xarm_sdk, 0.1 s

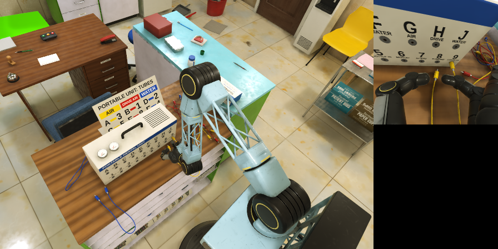R 648 -77 78, 76 -23 -61, -16 -97 16, 24, tips 0 -25 158, 30 125 157, 0 22 160, -30 122 159. Base. Camera 147 449 1303, 36 -47 -80, -70 -71 9
arm.set_servo_cartesian([647.9, -76.8, 77.8, 165.5, -51.0, 1.9])
arm.set_gripper_position(135)
arm.move_thumb(0.0, -25.1, 158.1)
arm.move_index(30.3, 124.9, 156.8)
arm.move_middle(0.0, 22.5, 160.0)
arm.move_ring(-30.3, 122.2, 159.3)
base.move(0.0, 0.0, 0.0)

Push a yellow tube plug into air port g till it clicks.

arm.set_servo_cartesian([622.3, -75.9, 62.8, 165.6, -50.9, -3.5])
arm.move_thumb(0.0, -24.9, 158.1)
arm.move_index(30.3, 124.0, 157.4)
arm.move_middle(0.0, 23.0, 159.9)
arm.move_ring(-30.3, 126.0, 155.4)
base.move(0.1, 0.0, 0.0)
